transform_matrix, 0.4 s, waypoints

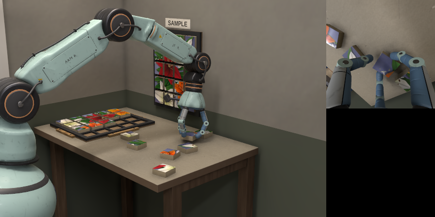R 537 -119 34, -22 -5 -97, 94 27 -23, 48, tips 0 -28 145, 31 15 146, -30 14 146. Base. Camera -568 -1232 542, 64 72 -26, 75 -67 -1
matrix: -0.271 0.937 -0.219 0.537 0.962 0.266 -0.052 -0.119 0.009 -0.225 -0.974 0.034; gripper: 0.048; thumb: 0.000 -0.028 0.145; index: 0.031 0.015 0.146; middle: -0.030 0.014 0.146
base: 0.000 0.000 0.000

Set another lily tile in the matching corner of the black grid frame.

matrix: -0.503 0.840 -0.203 0.487 0.863 0.501 -0.063 -0.055 0.049 -0.207 -0.977 0.075; gripper: 0.034; index: 0.023 0.013 0.144; middle: -0.023 0.013 0.144
